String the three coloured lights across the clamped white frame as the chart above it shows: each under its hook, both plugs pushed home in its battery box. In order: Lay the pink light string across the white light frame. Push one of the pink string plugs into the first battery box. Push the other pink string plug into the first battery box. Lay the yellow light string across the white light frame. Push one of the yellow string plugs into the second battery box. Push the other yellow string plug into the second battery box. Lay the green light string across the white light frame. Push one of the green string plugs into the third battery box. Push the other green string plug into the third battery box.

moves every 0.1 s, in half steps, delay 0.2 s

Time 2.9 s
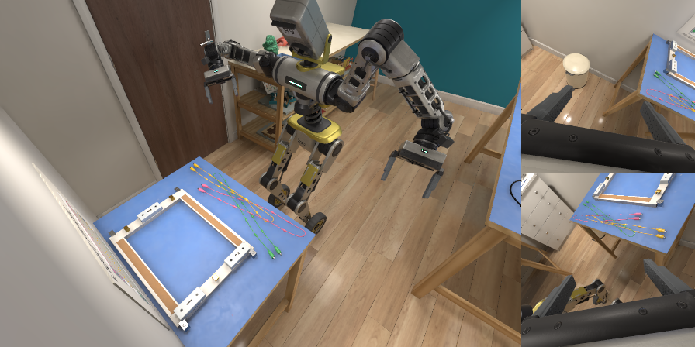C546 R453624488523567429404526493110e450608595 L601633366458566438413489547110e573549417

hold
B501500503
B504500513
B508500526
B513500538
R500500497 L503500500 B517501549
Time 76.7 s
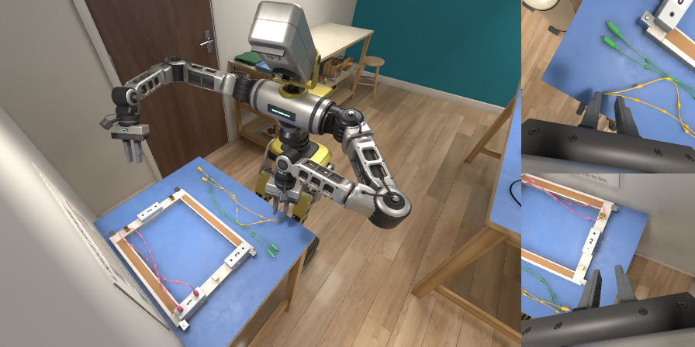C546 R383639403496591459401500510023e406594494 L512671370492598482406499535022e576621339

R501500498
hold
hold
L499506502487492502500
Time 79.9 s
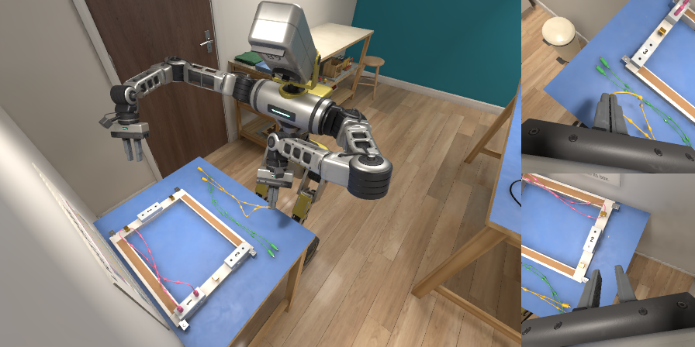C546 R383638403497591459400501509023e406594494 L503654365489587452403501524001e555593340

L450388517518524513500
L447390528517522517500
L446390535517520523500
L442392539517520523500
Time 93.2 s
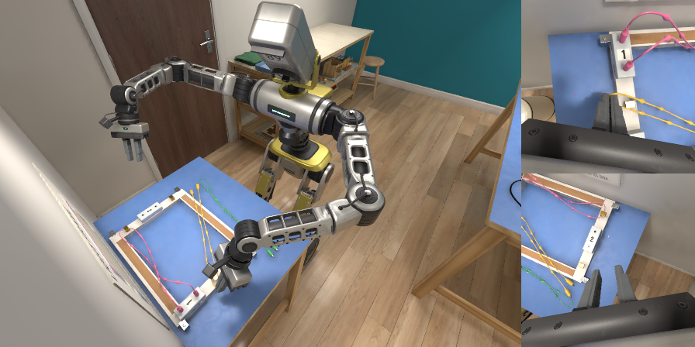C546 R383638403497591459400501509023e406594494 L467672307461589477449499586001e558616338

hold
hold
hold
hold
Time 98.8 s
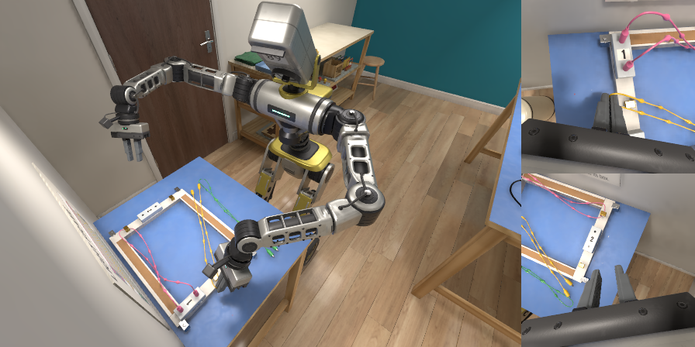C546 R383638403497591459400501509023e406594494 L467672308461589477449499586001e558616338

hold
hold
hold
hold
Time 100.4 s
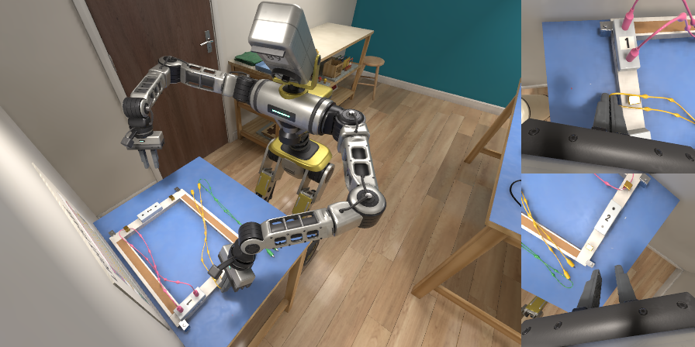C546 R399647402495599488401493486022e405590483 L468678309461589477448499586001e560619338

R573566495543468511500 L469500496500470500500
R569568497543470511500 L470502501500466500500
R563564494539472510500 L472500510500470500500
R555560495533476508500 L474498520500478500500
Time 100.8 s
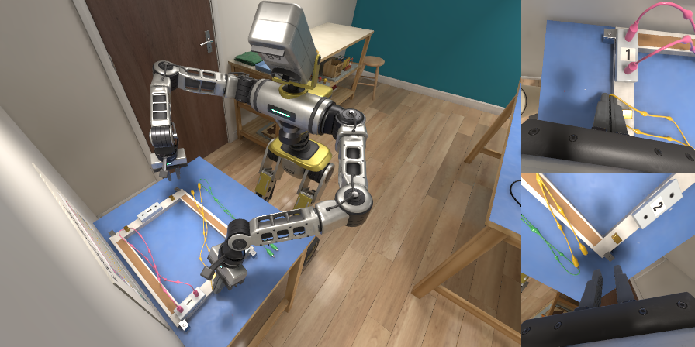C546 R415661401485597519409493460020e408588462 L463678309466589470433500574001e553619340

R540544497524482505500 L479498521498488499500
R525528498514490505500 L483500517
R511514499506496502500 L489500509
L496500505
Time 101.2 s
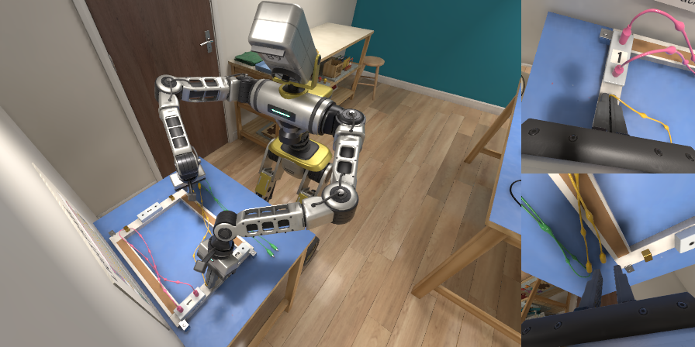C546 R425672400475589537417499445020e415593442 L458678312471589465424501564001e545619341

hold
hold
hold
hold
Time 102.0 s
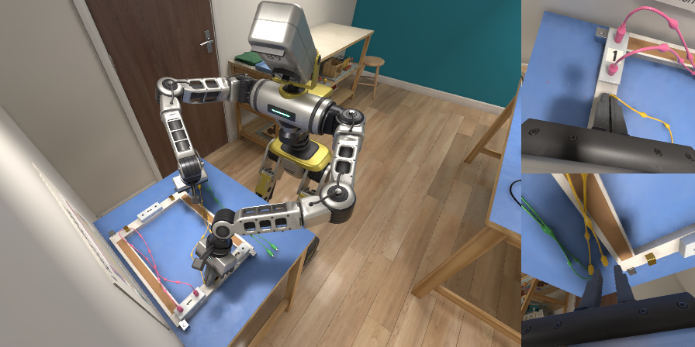C546 R426673400474589538417499444020e416594440 L457678313471589465424501565001e543619342

hold
hold
hold
hold
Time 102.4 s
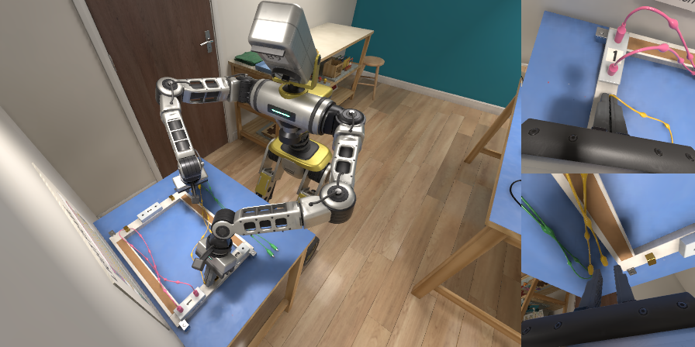C546 R426673400474589538417499444020e416594440 L457678313471589465424501565001e543619342

hold
hold
hold
hold
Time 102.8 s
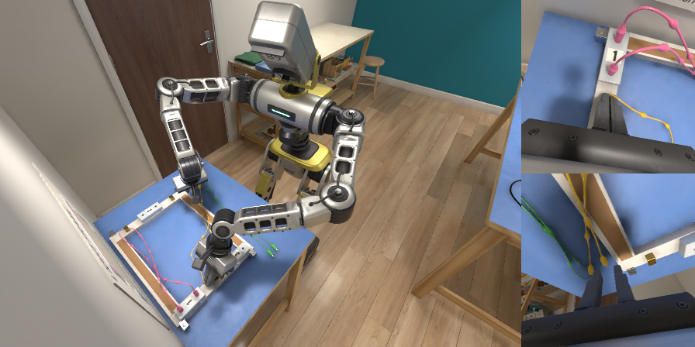C546 R426673400474589538417499444020e416594440 L457678313471589465424501565001e544619342

hold
hold
R501512511494498495500
R501526520488496489500
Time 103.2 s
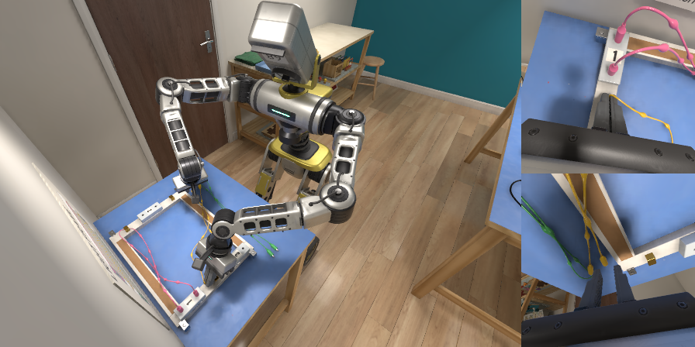C546 R426673400474589538417499444020e416594440 L457678313471589465424501565001e544619342

R498534520488496489500
R497534516492498493500
R498530509
R498524506498500499500
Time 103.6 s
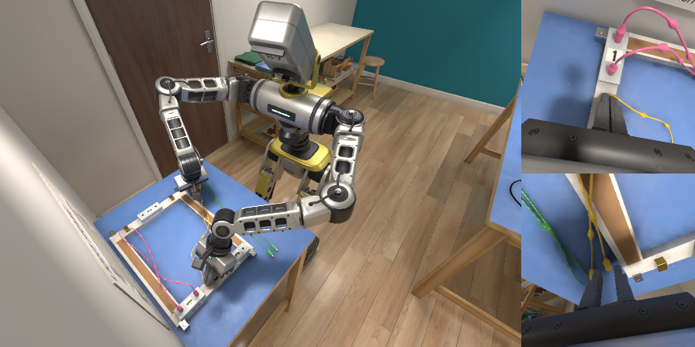C546 R426678404479593531418500442020e412595446 L457678313471589465424501565001e543619342

R497514503
R499504502500500500480
hold
hold
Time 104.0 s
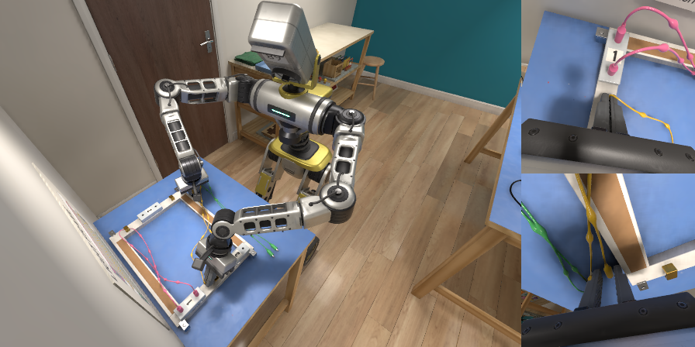C546 R426683405479593530418501442020e411598447 L457678313471589465424501565001e544619342

hold
hold
hold
R500498500
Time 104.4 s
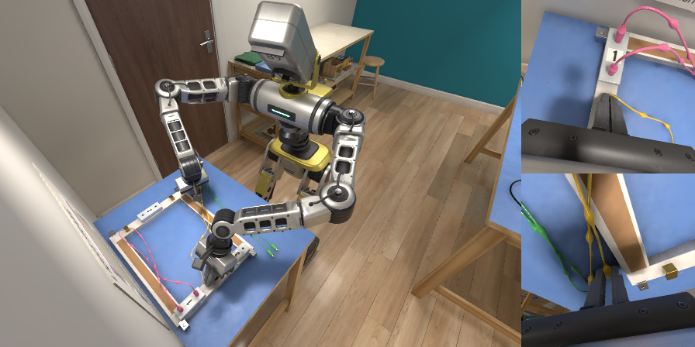C546 R426683405479593530418501442010e411598447 L457678313471589465424501565001e544619342

R500480500
R498460499497502500500e501474508
R491444489489506498500e495464527
R480440483479512497500
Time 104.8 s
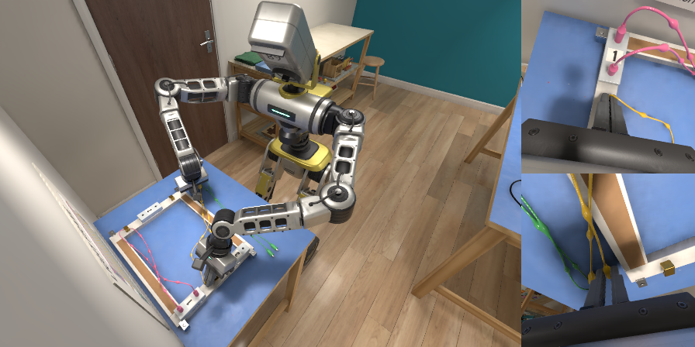C546 R426680405479593530418500442010e411597447 L457678313471589465424501565001e544619342

R467452471461522495500
R453468459446530492500
R447476454438534491500
R446480453438534491500
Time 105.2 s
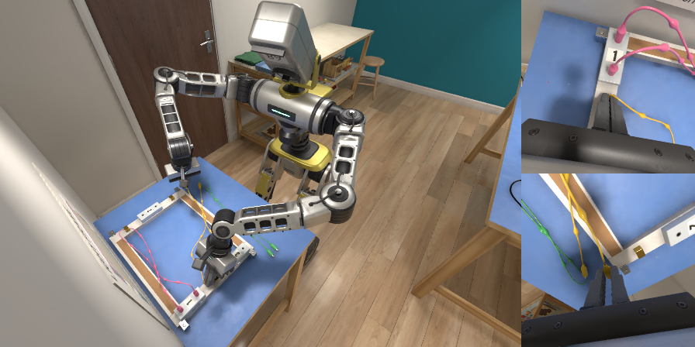C546 R421669400484598511412491454010e409591456 L457678313471589465424501565001e543619342

R446484453438534491500
R443488453437534493500
R443490453437534493500
R442492454437534493500
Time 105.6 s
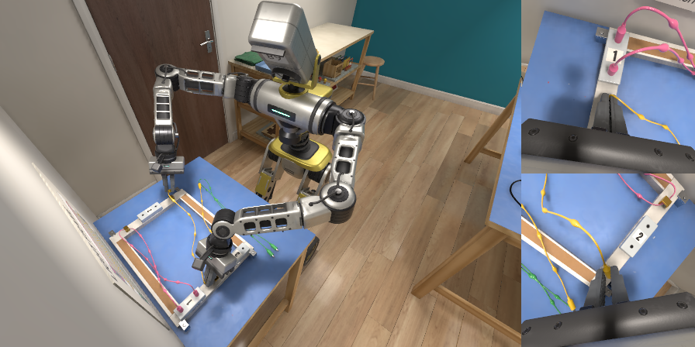C546 R409665390488594469403483485010e404595474 L457678313471589465424501565001e544619342

R440498456437536493500
R440502456438536491500
R445508457443530492500
R453512459454524495500
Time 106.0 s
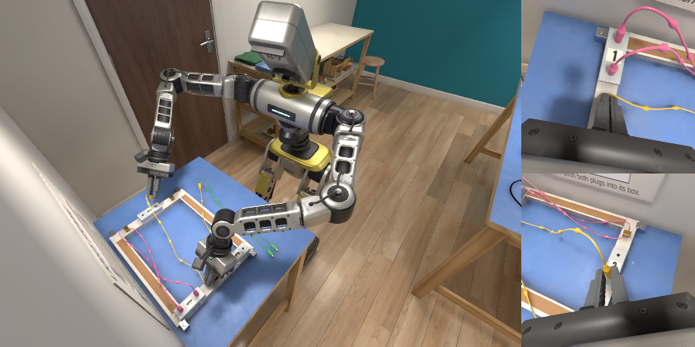C546 R396663380479572434402488518010e403603485 L457678313471589465424501565001e544619342

R470516468471516496500
R484516476e500524482
R493510486497502500500e499502486
hold
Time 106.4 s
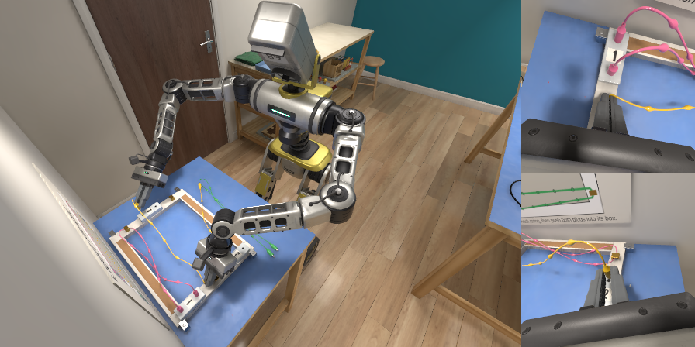C546 R387666373471553420406500534010e403614486 L457678313471589465424501565001e544619342

hold
hold
hold
hold
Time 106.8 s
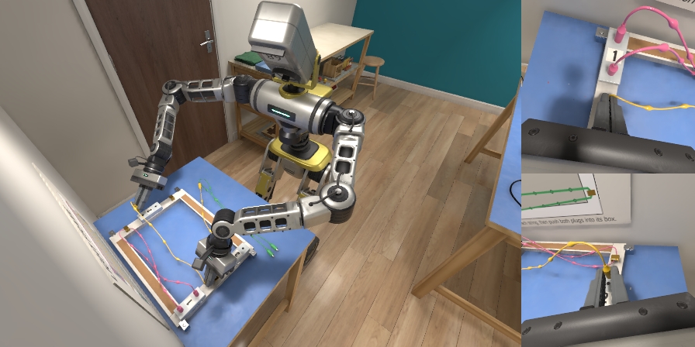C546 R387666371471552420406500534010e403615484 L457678313471589465424501565001e543619342

R507512498
R513524498
R511530499
R506528500
R502528501
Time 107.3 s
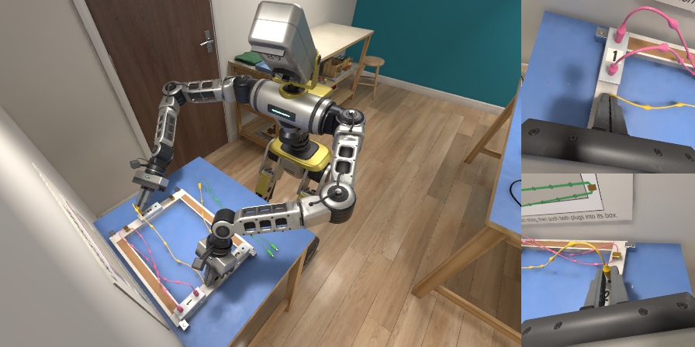C546 R388669371470552420406500534010e403616483 L457678313471589465424501565001e543619342

R502536501
R502542501
R500544500e504524493
R502538501507500495500e502516494
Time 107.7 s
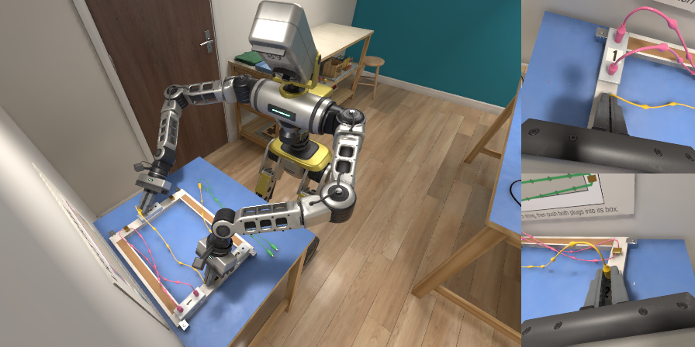C546 R388672371470550419406499534010e404620483 L457678313471589465424501565001e543619342

R502536501
R502522501
R502506501e498494499
R502502501e500498500
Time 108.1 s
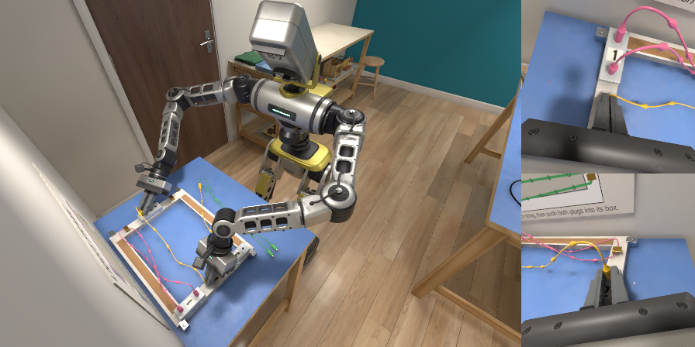C546 R388673371470549418406500534010e404623484 L457678313471589465424501565001e543619342

hold
hold
hold
R502502501501500498512
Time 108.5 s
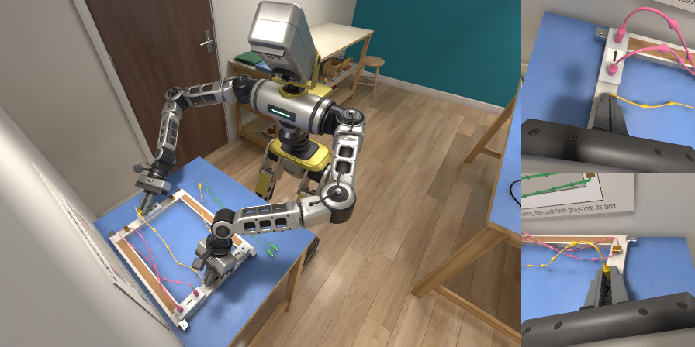C546 R388673371471552420406500535010e404622484 L457678313471589465424501565001e544619342

hold
hold
hold
hold
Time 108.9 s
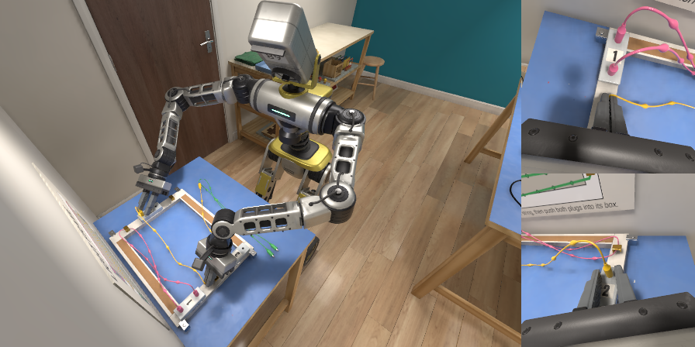C546 R389673371471553420406500534022e404622484 L457678313471589465424501565001e544619342

R503492508
R508484518502498501500
R519476533510496501500
R530474542521492500500
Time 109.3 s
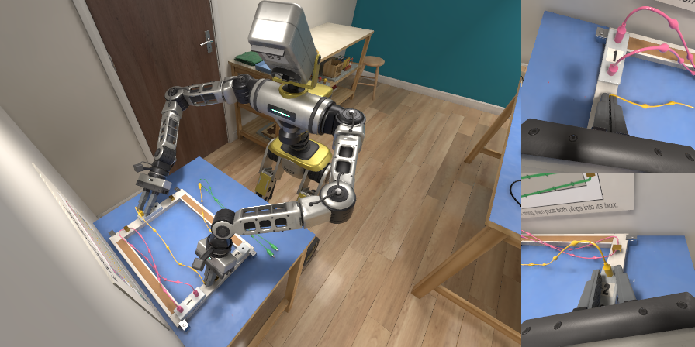C546 R389672372471553420406500534022e404622485 L457678313471589465424501565001e543619342

R543478543537488500500
R552488543551482499500
R560496544559480499500
R561500546564478497500
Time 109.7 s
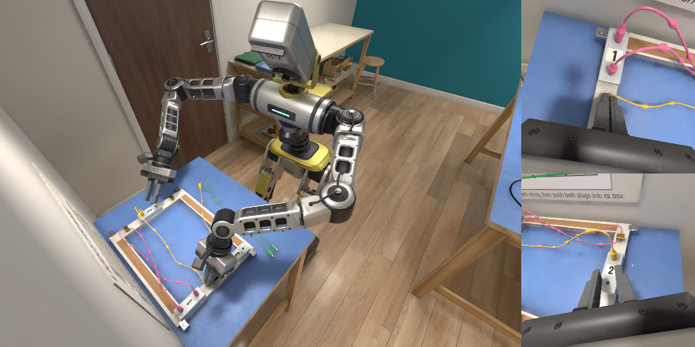C546 R396667381476568430404494527022e404614489 L457678313471589465424501565001e543619342

R563504547564476497500
R561506546565476499500e500466436
R560508547565478499500e505468422
R558510546565478499497e509470420
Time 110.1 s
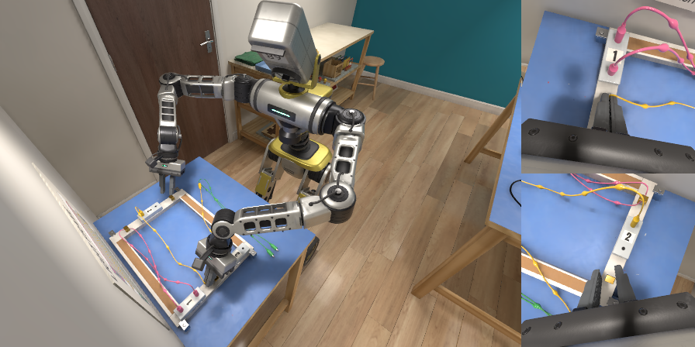C546 R409667391486592464401487507022e403606482 L457678313471589465424501565001e543619342

R557514547565478499500e514482414
R557514547565478499500
R554516545559478499500
R548516542554480499500
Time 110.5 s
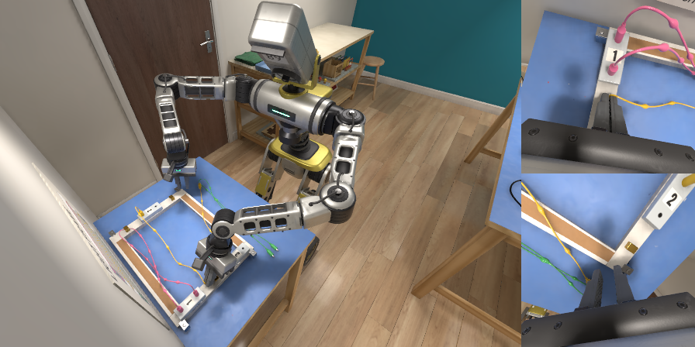C546 R422670401489599508402490485019e405600466 L457678313471589465424501565001e543619342

R536514532543486500500
R523510520527492500500
R511504509514496499500
hold
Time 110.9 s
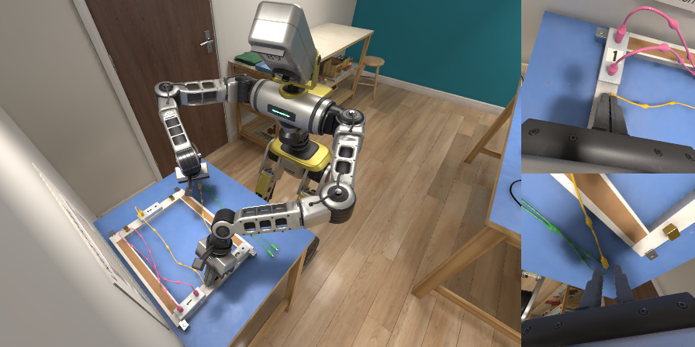C546 R431673409486590541405499470019e409602450 L457678313471589465424501565001e543619342

hold
R498514509
R495528517497498500500
R494536519
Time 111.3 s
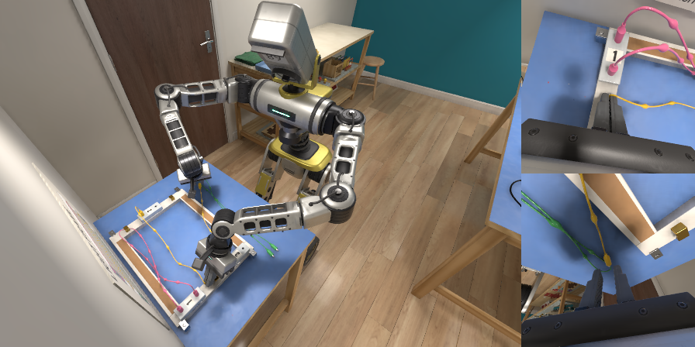C546 R431673409486589544405500469019e410602447 L457678313471589465424501565001e543619342

R494534513
R498530509
R498524506
R499514504
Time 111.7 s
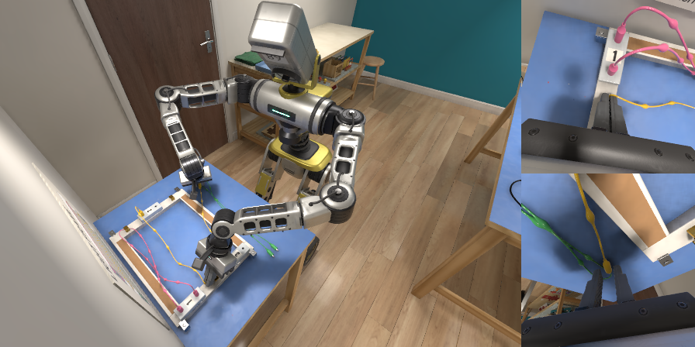C546 R430680413486589543405500468019e409605450 L457678313471589465424501565001e544619342

R499504502500500500481
hold
hold
hold
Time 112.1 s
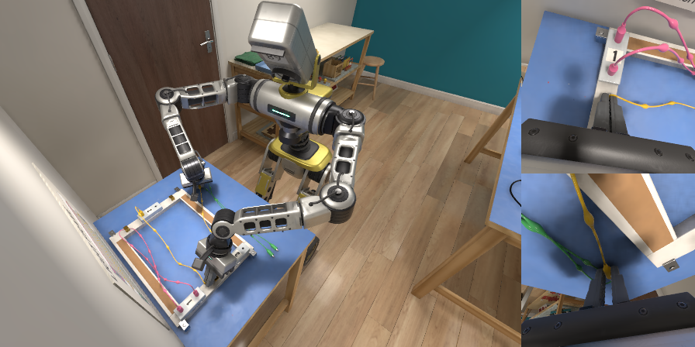C546 R430683414486589543405500468011e409607450 L457678313471589465424501565001e544619342

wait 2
R500498500
R500482500
R498462499499500502500
R492444493489504501500
R485438484477508499500
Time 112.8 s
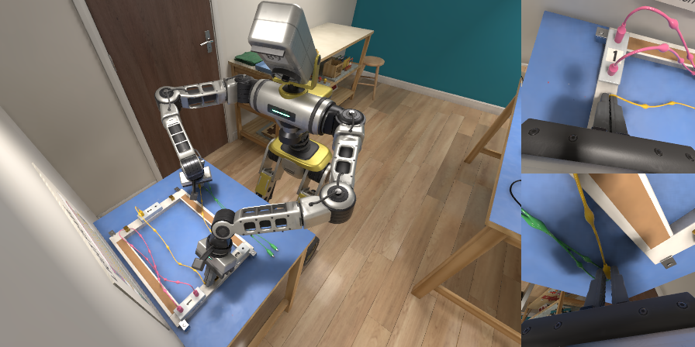C546 R430680413485589543405500468010e409606450 L457678313471589465424501565001e544619342

R471452472459514498500e482468566
R458468460445518499500
R452478455438520498500
R450480454433522497500
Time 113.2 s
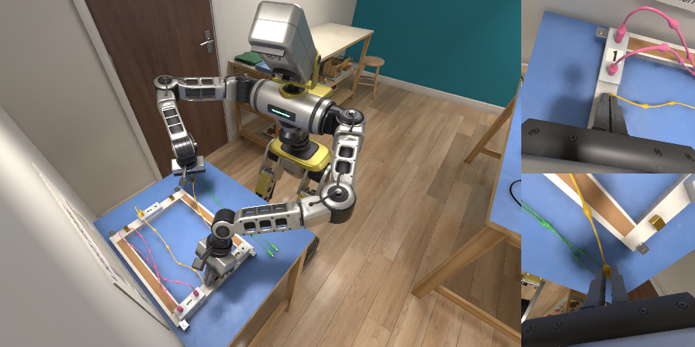C546 R425669409488597522403493476010e406600459 L457678313471589465424501565001e544619342

R449484455432522499500
R449486455433522500500
R449490455433522500500
R446494455432522499500
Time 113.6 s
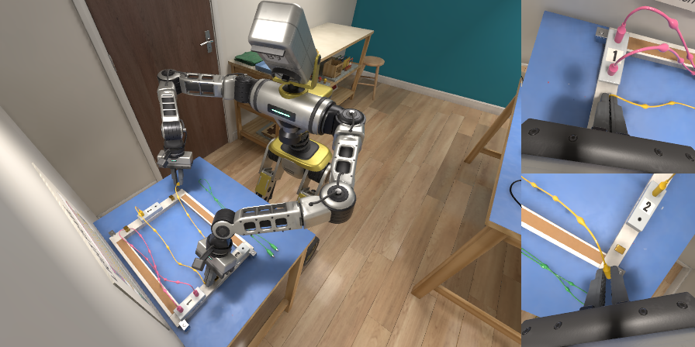C546 R414665399489596476401488497010e403602479 L457678313471589465424501565001e544619342

R445498457432522499500
R446500458435522499500
R451504459442518500500
R459510462450514499500
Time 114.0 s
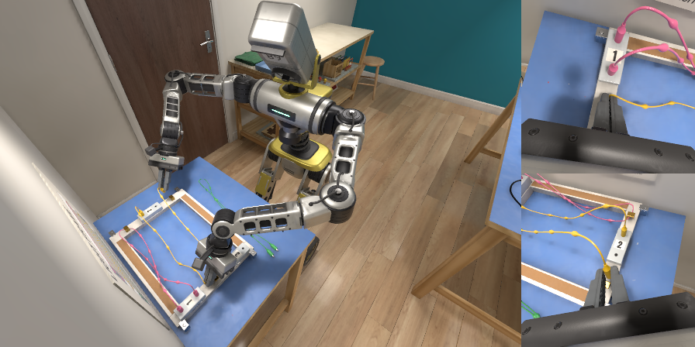C546 R403664390481574435402492519010e404608495 L457678313471589465424501565001e544619342

R475516468469508499500
R489518477
R496512486497502500500
hold
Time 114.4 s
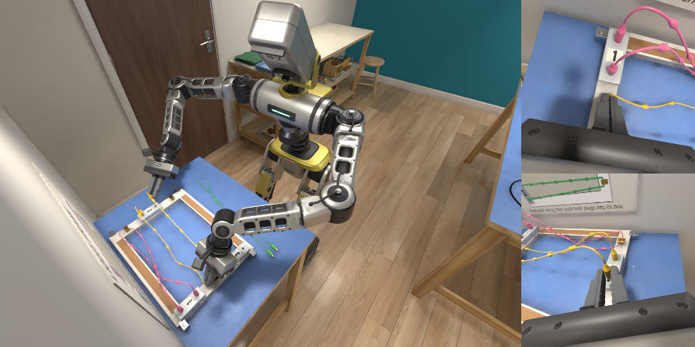C546 R395666382476552418404500528010e405616497 L457678313471589465424501565001e544619342

hold
hold
hold
R506508500499500502500
R510518498496500502500
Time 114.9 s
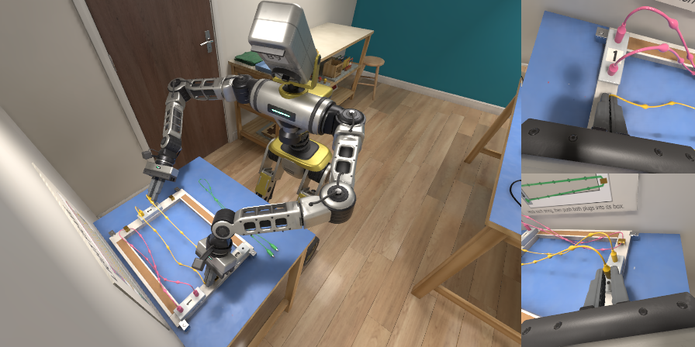C546 R395667381475552418404500529010e405618495 L457678313471589465424501565001e543619342

R508526499
R504528501e504526501
R502528501e506530502
R500534500500500500500e507532501
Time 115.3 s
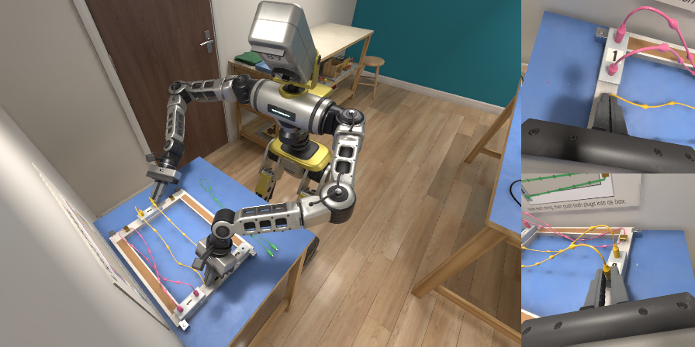C546 R397670381475550417404500529010e405620495 L457678313471589465424501565001e543619342

R500538500e507530498
R502544501e507530498
Re504520498
R500534503
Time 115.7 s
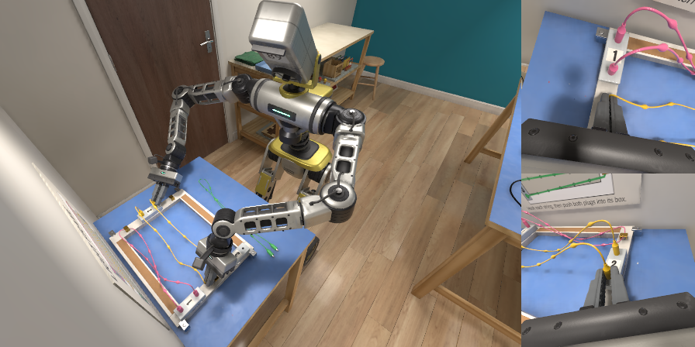C546 R397673381474547415404499529010e407626496 L457678313471589465424501565001e543619342

R500518503
R500504503
R500500503
R502500501
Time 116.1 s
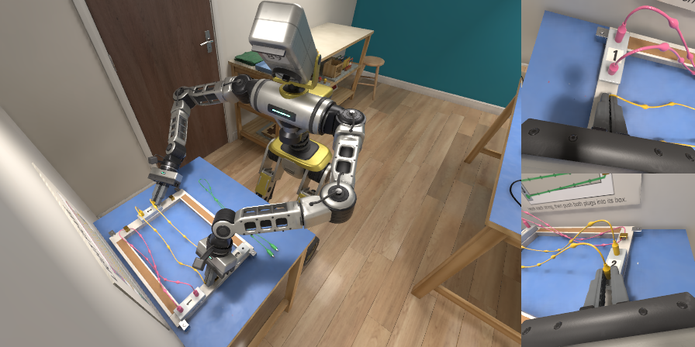C546 R397673381474547416404499529010e407628497 L457678313471589465424501565001e544619342

hold
hold
R502500501501500498512 L500500500500500500512
hold
hold
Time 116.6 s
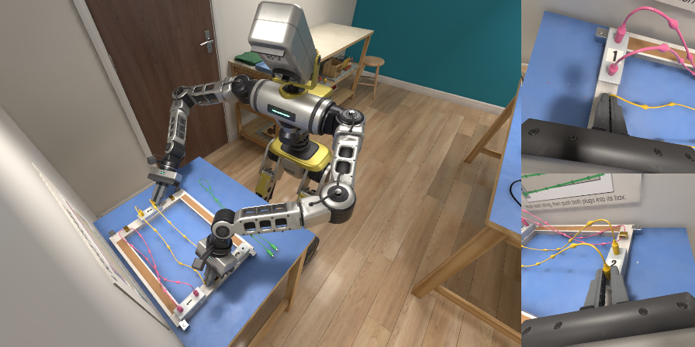C546 R397673381474549417404500529010e407627496 L457678313471589465424501565001e544619342

hold
R500498503 L500498500
R502492510 L503490503
R507486519 L506480505
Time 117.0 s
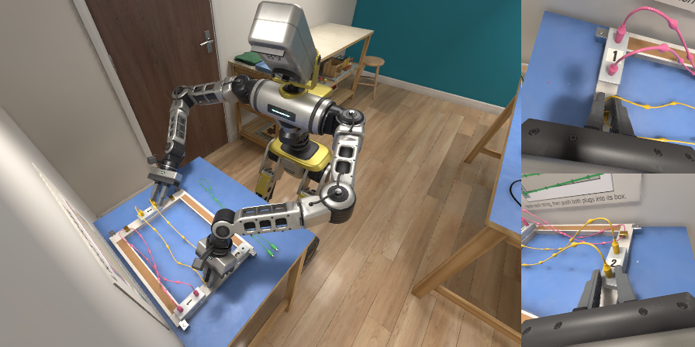C546 R397673381475550417404500529022e407626496 L457678313471589465424501565013e544619342

R517478536505504497500 L513462509500502500500
R527472551514510491500 L524446513501506498503
R540470564524518484500 L542438510503516497500
R553478573534526476500 L556434506504524495503
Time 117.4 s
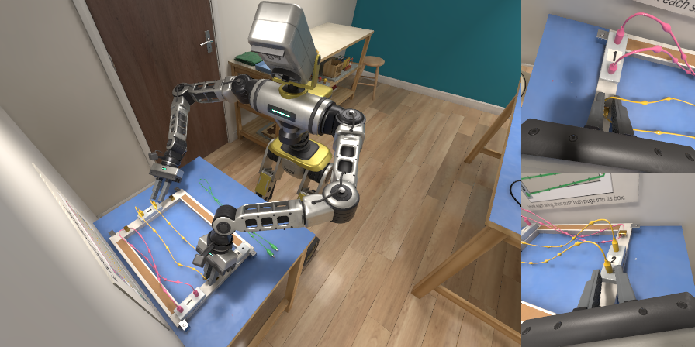C546 R399670386474551418405501530022e407624500 L458674314471589465424501565013e546617341

R562488578541530472500 L569432500507532492500
R565498581545532470500 L578432499508538491500
R566508582548534470500 L584432499508542491500
R569516582548534470500 L584432499508542488503
